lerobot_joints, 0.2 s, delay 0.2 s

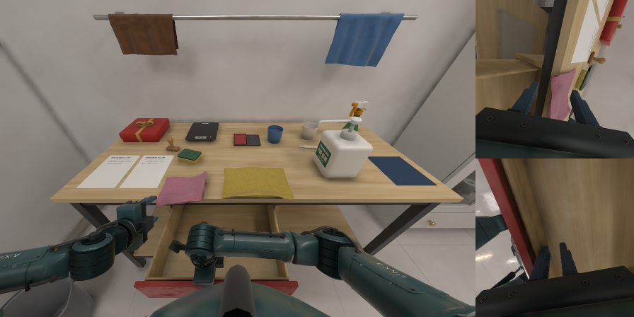R joints 44 2 -85 97 42 -97 -1, 288 83 645, 4 1 -100, 100 1 4, 19. L joints 56 77 -97 139 -9 -63 6, 415 271 779, 84 0 -54, 54 -1 84, 59. Torso joints 276. Base. Head 0 38. Camera 116 0 1217, 79 0 -62, 0 -100 0
{"right_j1.pos": 44.0, "right_j2.pos": 1.7, "right_j3.pos": -84.9, "right_j4.pos": 97.0, "right_j5.pos": 42.3, "right_j6.pos": -96.7, "right_j7.pos": -0.5, "right_grip.pos": 18, "left_j1.pos": 56.1, "left_j2.pos": 76.7, "left_j3.pos": -97.0, "left_j4.pos": 139.0, "left_j5.pos": -9.2, "left_j6.pos": -63.0, "left_j7.pos": 5.5, "left_grip.pos": 54, "t1.pos": 276.4, "forward.pos": 0.0, "left.pos": 0.0, "turn_left.pos": 0.0, "pan.pos": -0.1, "tilt.pos": 38.0}

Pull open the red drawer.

{"right_j1.pos": 44.4, "right_j2.pos": 1.6, "right_j3.pos": -86.1, "right_j4.pos": 97.7, "right_j5.pos": 42.8, "right_j6.pos": -96.5, "right_j7.pos": 0.8, "right_grip.pos": 18, "left_j1.pos": 56.1, "left_j2.pos": 76.7, "left_j3.pos": -97.0, "left_j4.pos": 139.0, "left_j5.pos": -9.2, "left_j6.pos": -63.0, "left_j7.pos": 5.6, "left_grip.pos": 53, "t1.pos": 276.4, "forward.pos": 0.0, "left.pos": 0.0, "turn_left.pos": 0.0, "pan.pos": -0.1, "tilt.pos": 38.0}
